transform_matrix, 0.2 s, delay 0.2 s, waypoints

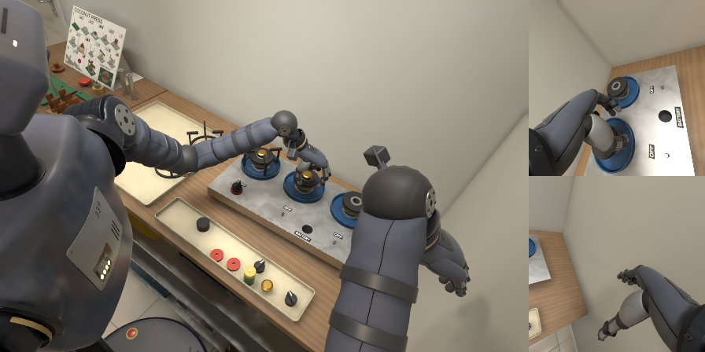R 608 -59 432, 0 0 -100, 100 0 0, 96, tips 15 -12 123, 21 106 124, 4 106 125, -13 107 122, -28 104 102. L 566 373 185, 0 -6 -100, -100 4 -1, 45, tips 15 -17 124, 24 -77 126, 7 -77 125, -10 -40 66, -21 -39 60. Base. Camera 323 -285 871, 10 70 -71, 99 -6 9
right matrix: 0.001 1.000 -0.001 0.608 1.000 -0.001 -0.001 -0.059 -0.001 -0.001 -1.000 0.432; gripper: 0.096; thumb: 0.015 -0.012 0.123; index: 0.021 0.106 0.124; middle: 0.004 0.106 0.125; ring: -0.013 0.107 0.122; little: -0.028 0.104 0.102
left matrix: -0.045 -0.999 0.003 0.566 -0.997 0.045 -0.060 0.373 0.059 -0.005 -0.998 0.185; gripper: 0.045; thumb: 0.015 -0.017 0.124; index: 0.024 -0.077 0.126; middle: 0.007 -0.077 0.125; ring: -0.010 -0.040 0.066; little: -0.021 -0.039 0.060
base: 0.000 0.000 0.000

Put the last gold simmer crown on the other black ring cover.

right matrix: 0.000 1.000 -0.001 0.608 1.000 0.000 -0.001 -0.059 -0.001 -0.001 -1.000 0.432
left matrix: -0.407 -0.912 -0.049 0.529 -0.905 0.409 -0.112 0.274 0.122 -0.002 -0.993 0.186; middle: 0.006 -0.076 0.125
